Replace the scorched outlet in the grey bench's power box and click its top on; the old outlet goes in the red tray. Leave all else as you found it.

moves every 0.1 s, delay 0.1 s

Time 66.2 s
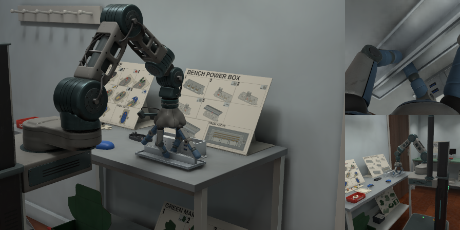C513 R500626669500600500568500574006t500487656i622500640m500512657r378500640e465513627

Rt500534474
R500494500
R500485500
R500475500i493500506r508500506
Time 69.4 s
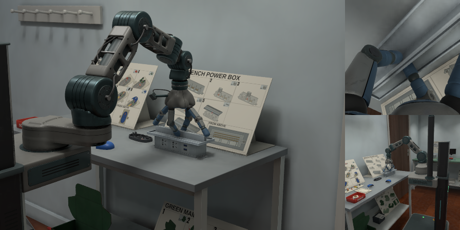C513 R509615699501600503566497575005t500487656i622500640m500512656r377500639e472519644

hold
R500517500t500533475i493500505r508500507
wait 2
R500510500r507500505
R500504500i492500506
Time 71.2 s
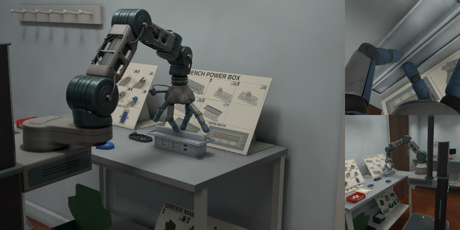C513 R509609699501600502566498575014t500483655i619500641m500516656r380500640e471517643

R485468491504500494500t500483502i503500498m500518501e476483473
R478470487506500491500t500477501i502500499m500524501r499500500e468479465
R472473483508501489500t500467501m500533501
R468475481509501488500t500463500m500537500r499500500
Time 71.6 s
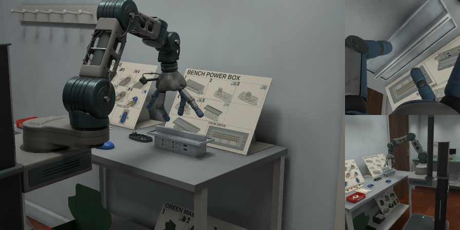C513 R500595694514598511565482574072t500453658i624500638m500544658r377500639e457507628

R467476480509500487500t500462500m500539500
R468478481509500487500t500465499m500538499
R474483485507500490500t500478499
R482488490505500493500
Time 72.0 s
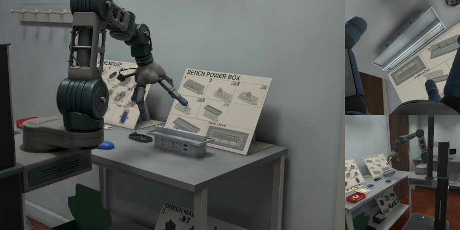C513 R489586688530593523561463570154t500412658i624500638m500585658r376500638e446502613

R491494495
R497498498
hold
hold
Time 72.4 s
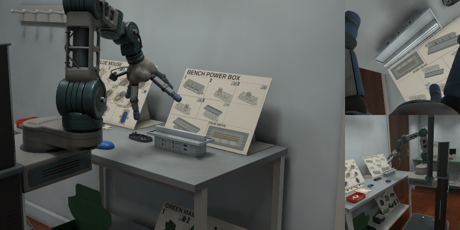C513 R486584686534590526559458569160t500407657i624500638m500594657r376500638e442500606

hold
hold
hold
hold
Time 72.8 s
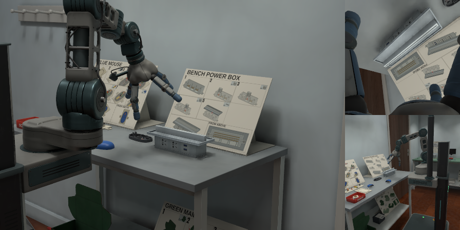C513 R486584686534591525559458569160t500407657i624500638m500594657r376500638e442500606

hold
hold
hold
hold
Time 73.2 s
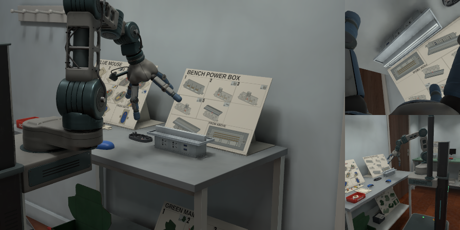C513 R486584686534591525559459569160t500407657i624500638m500594657r376500638e442500606

done
